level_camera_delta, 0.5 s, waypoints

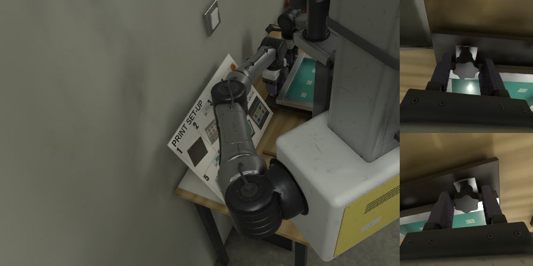R 180 959 1157, 0 100 0, 55 0 84, 46. L 97 959 998, 0 100 0, 55 0 83, 46. Base. Camera 1041, -15 75 64, 98 20 0

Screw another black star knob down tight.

R501500500500369500500 L500500500500370500500 B500500500
